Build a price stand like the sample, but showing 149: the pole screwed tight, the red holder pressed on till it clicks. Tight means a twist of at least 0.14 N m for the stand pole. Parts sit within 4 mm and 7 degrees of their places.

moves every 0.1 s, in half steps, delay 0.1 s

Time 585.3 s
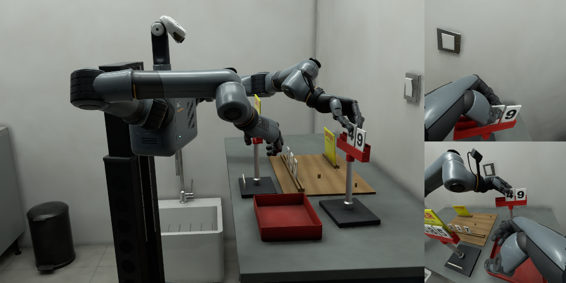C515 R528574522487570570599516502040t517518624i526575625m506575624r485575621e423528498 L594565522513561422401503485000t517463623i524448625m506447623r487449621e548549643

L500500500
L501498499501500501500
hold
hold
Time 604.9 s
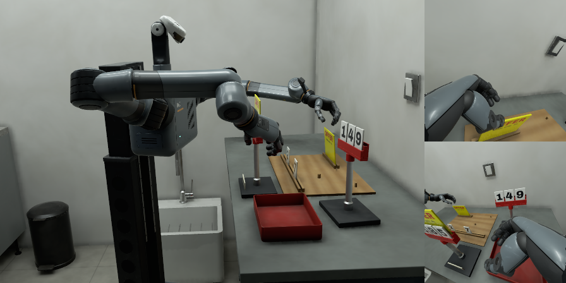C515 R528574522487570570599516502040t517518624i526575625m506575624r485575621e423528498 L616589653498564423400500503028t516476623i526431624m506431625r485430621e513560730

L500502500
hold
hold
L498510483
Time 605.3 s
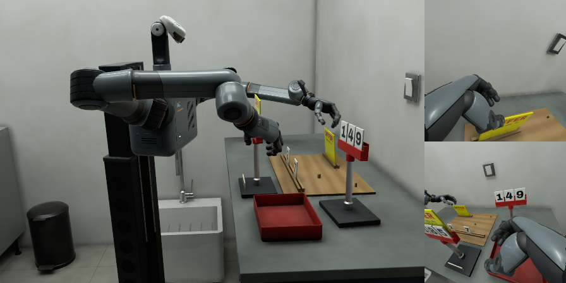C515 R528574522487570570599516502040t517518624i526575625m506575624r485575621e423528498 L616590653498564423400500502028t516476623i526431624m506431625r485430621e513561730

L496522466t500498500i500501500m500503500r500502500
L498530456t500495500i500503500m500504500r500504500
L498532456503498500500m500504500r500504500
L497528462i500503500r500503500
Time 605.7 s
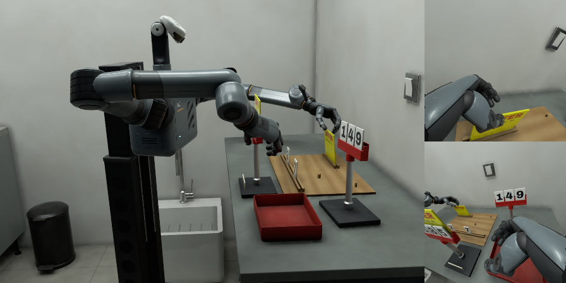C515 R528574522487570570599516502040t517518624i526575625m506575624r485575621e423528498 L615596646498564423400500502023t516473623i525433624m506434625r486433621e515563728

L498522472t501496499m500502500r500505500
L499514484t500499500m500502500r500501500
L499508493t500497500i500503500m500505500r500504500
L500504497m500505500r500504500
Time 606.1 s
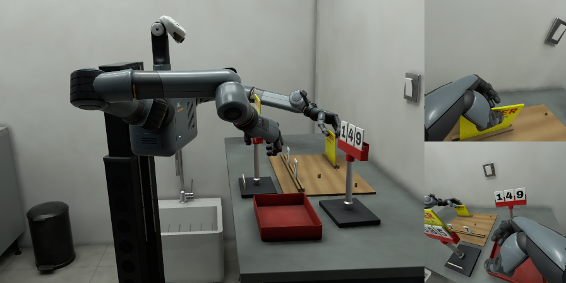C515 R528574522487570570599516502040t517518624i526575625m506575624r485575621e422528498 L615600640499565424400500502017t517470623i525435624m506436625r486437621e518564726

Lt500497500i500503500m500505500
L500500500t500496500i500503500m500505500r500505500
Li500503500m500505500r500505500
L500498500t500496500i500504500m500505500
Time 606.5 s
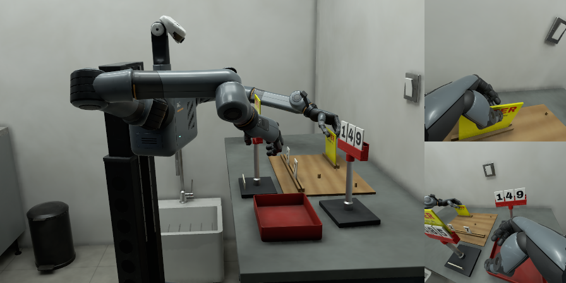C515 R528574522487570570599516502040t517518624i526575625m506575624r485575621e423528498 L615600640499565424400500502009t517466623i525439624m506443625r486442621e518565726

L500494500t500496500i500504500m500505500r500505500
L500490500t500496500i500504500r500504500
L500486500t500501500i500504500m500501499
L500478500i500504500m500500499r500500499
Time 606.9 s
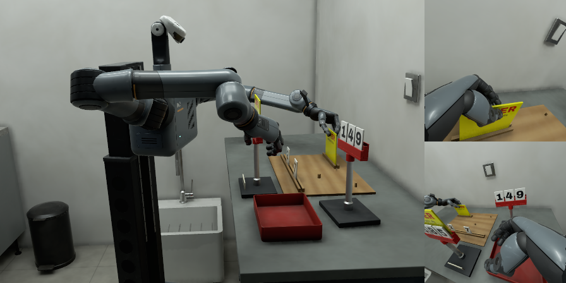C515 R528574522487570570599516502040t517518624i526575625m506575624r485575621e423528498 L615599640499565424400500502003t516464624i524443624m506446626r487446621e518564726

L499470499i500504500
L497464500t501496499i500502500m500501499r500501500
L499462501t502487496i500504498m500504498r500501500
L500466500t503478492i499509495m500506497e503478500
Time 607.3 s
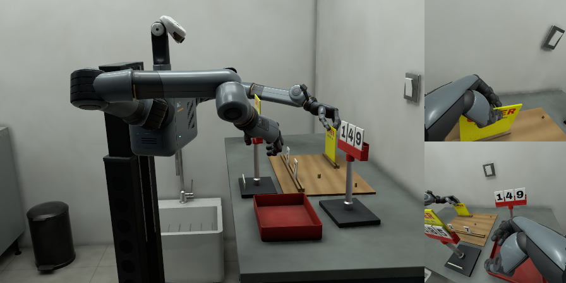C515 R528574522487570570599516502040t517518624i526575625m506575624r485575621e423528498 L615592640499565424400500502002t517465624i524446625m506446624r487447621e518561727

L500476500t503474490i499513494m500508497r500503499
L500486500t503476490m500508496
Lt503478490
Li499514494r500503499
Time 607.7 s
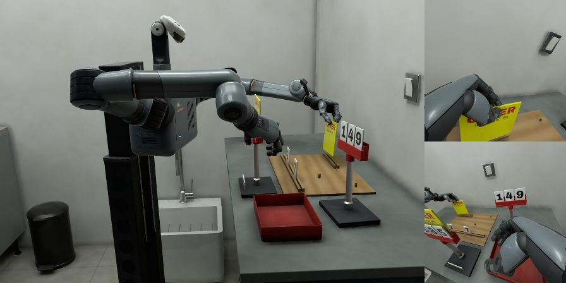C515 R528574522487570570599516502040t517518624i526575625m506575624r485575621e423528498 L615588640499565424400500502000t517461623i524446624m506447624r487448621e518558727

hold
L500496500r500503499
L500480497
L500464489
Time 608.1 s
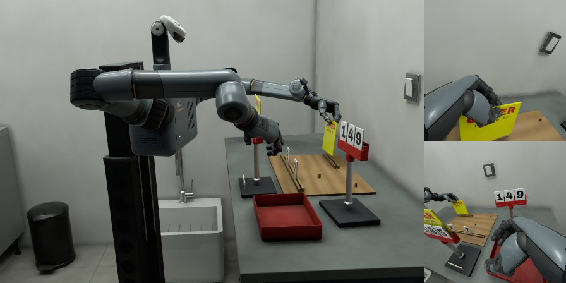C515 R528574522487570570599516502040t517518624i526575625m506575624r485575621e423528498 L615587640499565424400500502000t517461623i524446624m506447624r487448621e518558727

L499456455501498499500
L500456421
L501454398501496499500
L502456392503496497500
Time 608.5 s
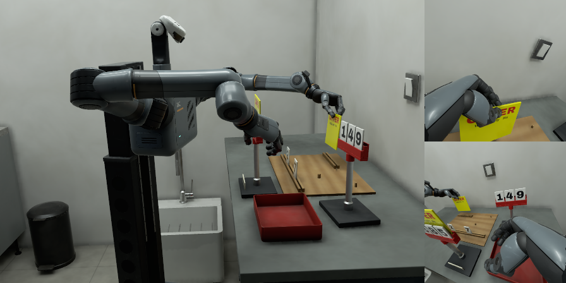C515 R528574522487570570599516502040t517518624i526575625m506575624r485575621e423528498 L615578628500565424400500501000t517461623i524446624m506447624r487448621e523555723

L500454391502496496500
L499454392501494499500
L496454392501494499500
L493452389502496496500
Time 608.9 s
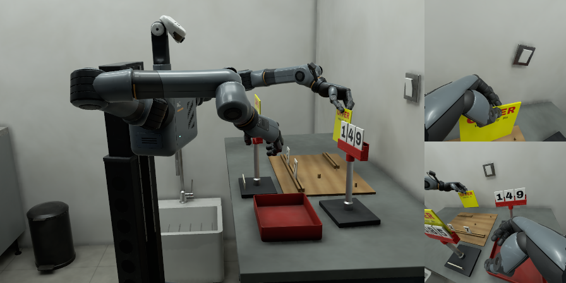C515 R528574522487570570599516502040t517518624i526575625m506575624r485575621e423528498 L616568603503566425400502497000t517461623i524446624m506447624r487448621e535552711

L490454392503496497500
L486454393503496497500
L482454392500494497500
L479452394500494497500
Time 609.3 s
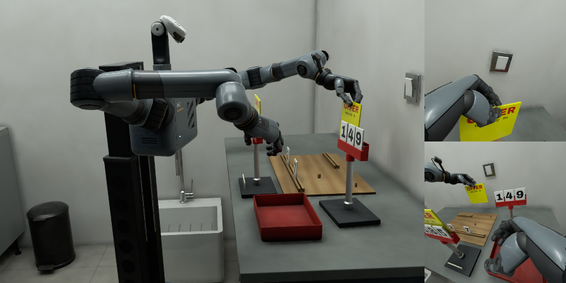C515 R528574522487570570599516502040t517518624i526575625m506575624r485575621e423528498 L614558579507567426400504495000t517461623i524446624m506447624r487448621e545547693

L473452394503496497500t502478491m500508496r500503499
L472454396503496497500
L467456397500496497500
L465454397500496497500
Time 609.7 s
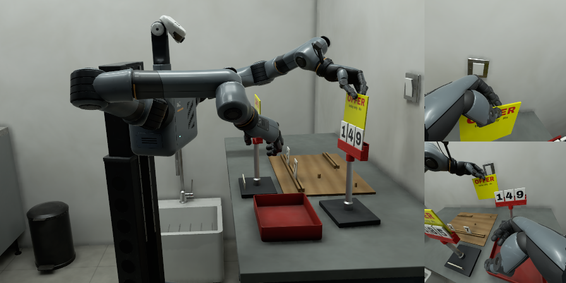C515 R528574522487570570599516502040t517518624i526575625m506575624r485575621e423528498 L609548555510568427401505491000t517462623i524446624m506447624r487449621e550540672

L466452398502496496500
L464454399502496496500
L468464410500496497500
L472476422500496497500
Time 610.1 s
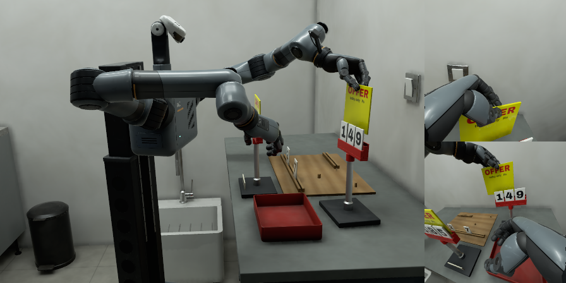C515 R528574522487570570599516502040t517518624i526575625m506575624r485575621e423528498 L601538533513568428401507489000t517462623i524446624m506448624r487449621e547532650

L482502451
L491524476500498500500
L499524493
L500512500
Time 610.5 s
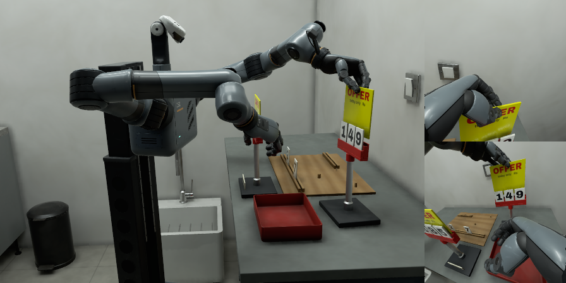C515 R528574522487570570599516502040t517518624i526575625m506575624r485575621e423528498 L598539523515569429401508487000t517462623i524446624m506448624r487449621e542530637

hold
L500500500
Lt502478491r500504498
hold
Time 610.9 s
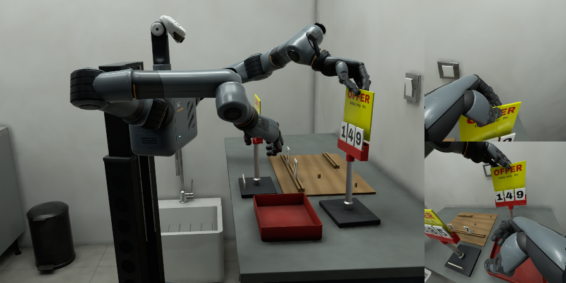C515 R528574522487570570599516502040t517518624i526575625m506575624r485575621e423528498 L598540523515569429401508487000t517462623i524446624m506448624r487449621e543531637

hold
L500500503
L496500504499504499500
L493502504496508498500
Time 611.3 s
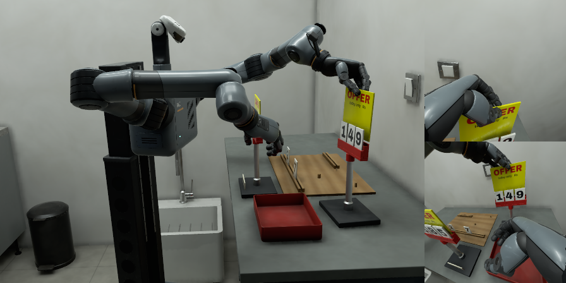C515 R528574522487570570599516502040t517518624i526575625m506575624r485575621e423528498 L598541523515569429401508487000t517462623i524446624m506448624r487449620e543531637

L493502504496510498500
L496502504496510498500
L497504503497508500500
L499506501
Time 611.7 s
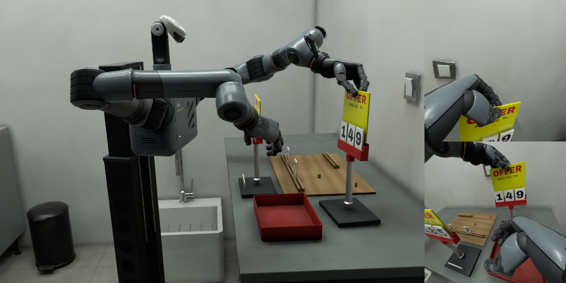C515 R528574522487570570599516502040t517518624i526575625m506575624r485575621e423528498 L596541524510566426401509494000t517462623i524446624m506448624r487449620e545533641

L500506500
L500508500
L503506500
L506504500
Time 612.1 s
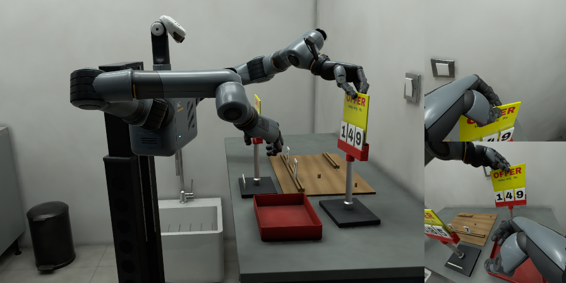C515 R528574522487570570599516502040t517518624i526575625m506575624r485575621e423528498 L596543523510566426401509495000t517462623i524446624m506448624r487449620e545534642

L504506502
L501506501
L500506500
L497506500
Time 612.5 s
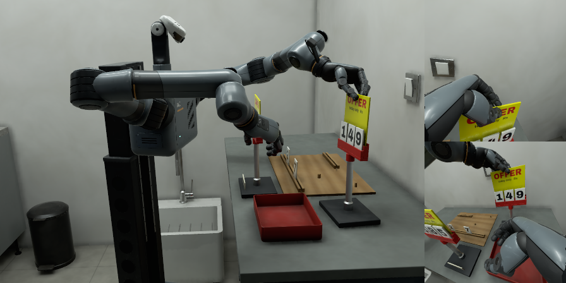C515 R528574522487570570599516502040t517518624i526575625m506575624r485575621e423528498 L597544523510566426400508495000t517462623i524446624m506448624r487449620e545535642

L497508500
L497508500501500499500
L494508497503500497500
L494506497
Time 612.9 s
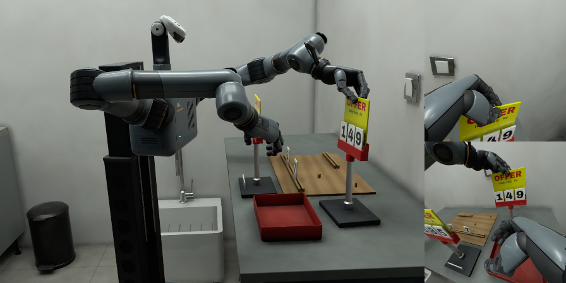C515 R528574522487570570599516502040t517518624i526575625m506575624r485575621e423528498 L597546523510567426401509495000t517462623i524446624m506448624r487449620e546535642

L494506497500500497500
L494508497502498496500
L496508498
L494508497501500499500
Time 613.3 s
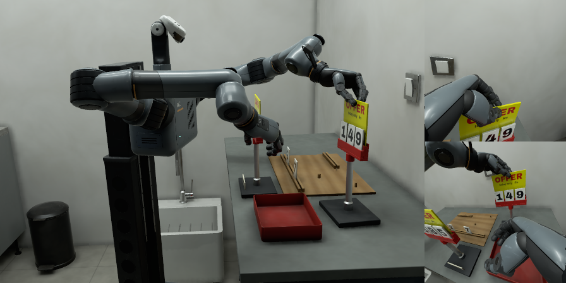C515 R528574522487570570599516502040t517518624i526575625m506575624r485575621e423528498 L596548522512567427401512494000t517462623i524446624m506448624r487449620e545535642

L496510498501500499500
L496510498501500499500
L496508498501500499500
L496508498501500499500
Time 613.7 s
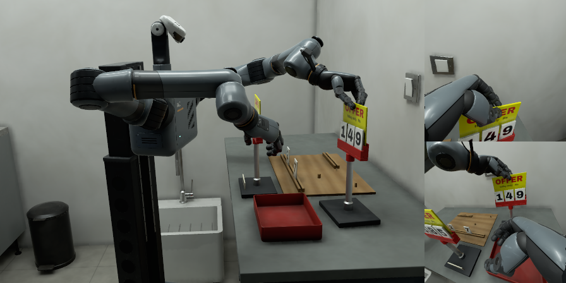C515 R528574522487570570599516502040t517518624i526575625m506575624r485575621e423528498 L595550522513568428401513495000t517462623i524446624m506448624r487449620e545535641

L496508498501500499500
L499508499501498499500
L499506499501498499500
hold
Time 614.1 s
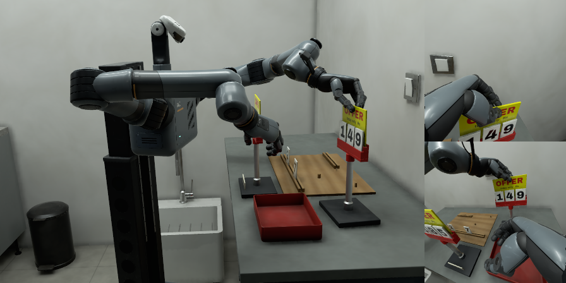C515 R528574522487570570599516502040t517518624i526575625m506575624r485575621e423528498 L594551522514568428401514494000t517462623i524446624m506448624r487449620e545536641

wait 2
Lt501489496i499507497m500504498r500501499
Lt499500500i500501500m500501500r500501500
Lt500501500i500499500m500499500r500499500
Lt500501500i500498500m500498500r500498500
Lt500501500i500498500m500497500r500497500
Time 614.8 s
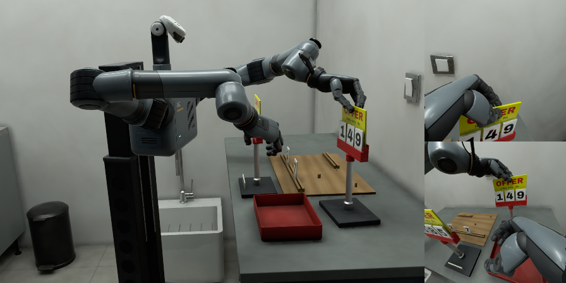C515 R528574522487570570599516502040t517518624i526575625m506575624r485575621e423528498 L594551522514569429401514494001t517464623i524445625m506447624r487449621e545536641

Lt500502500i500497500m500497500r500497500
Lt500506500i501494500m500493500r499491500
Lt500505500m500493500
Lt500503500r499493500
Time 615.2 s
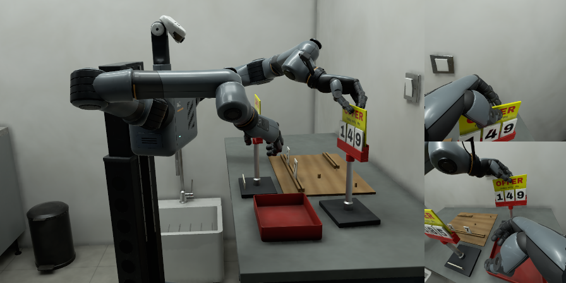C515 R528574522487570570599516502040t517518624i526575625m506575624r485575621e423528498 L594552521514569429401514494007t517466623i525442624m506443624r487444620e545536641

hold
L498492510t500504500i500495500m500495500r499494501
L495478524t500510500i501490500m500490500r499489501
L490462548t500512500i501488500m500488500r499488500
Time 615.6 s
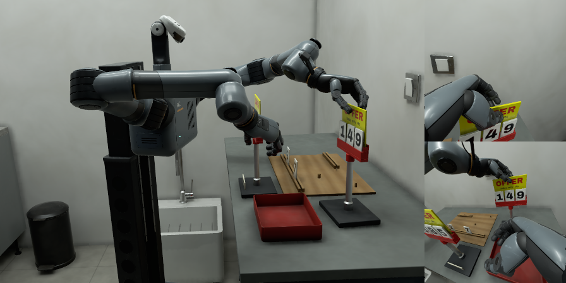C515 R528574522487570570599516502040t517518624i526575625m506575624r485575621e423528498 L594551522514569429401514494016t517469623i525437624m506437624r486437621e546535642

L483452576
L475452597
L467464609
L464472615
